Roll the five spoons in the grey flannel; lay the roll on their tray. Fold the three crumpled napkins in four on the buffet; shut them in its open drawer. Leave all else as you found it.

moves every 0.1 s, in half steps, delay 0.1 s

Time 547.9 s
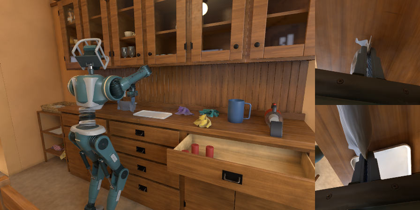C511 R437575665500600500555500584003e474495605 L394575692499600500554500584005e320528693

B501496500
B501497500
B500497500
B500497501
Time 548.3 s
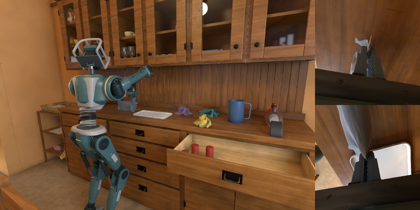C511 R438575665500600500555500584003e476495605 L396575692499600500554500584005e321528692

hold
B500498500
hold
B500498500
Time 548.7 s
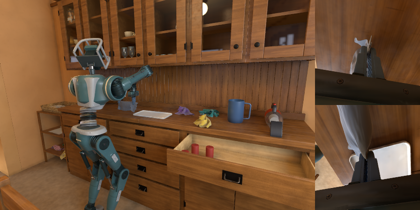C511 R439575664500600500555500584003e477495604 L396575691499600500554500584005e322528691

hold
hold
hold
B500499500
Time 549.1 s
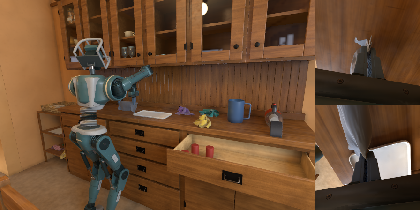C511 R439575664500600500555500584003e477495604 L397575691499600500554500584005e322528691

hold
hold
hold
B500499500
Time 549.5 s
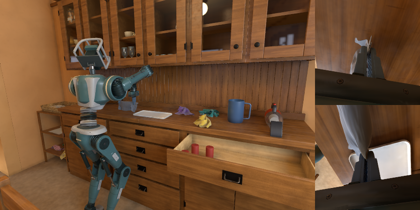C511 R439575664500600500555500584003e477495604 L397575691499600500554500584005e322528691

hold
B500498500
hold
B500498501
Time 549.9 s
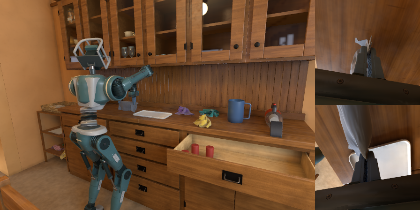C511 R440575663500600500555500584003e478495604 L397575690499600500554500584005e323528691

B500497501
B500497500
B500497500
B501497500
